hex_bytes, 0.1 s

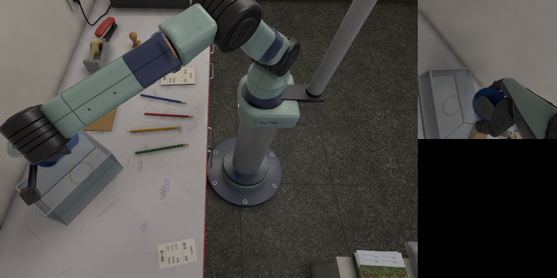R -385 540 274, 1 92 39, -100 0 3, 64, tips 15 9 124, 21 86 126, 4 89 125, -13 85 122, -28 84 109. Camera 1529, 0 87 50, 100 0 0

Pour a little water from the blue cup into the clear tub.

80F80380F7FE7A08037C8800800800800800800800800800800800800800800800
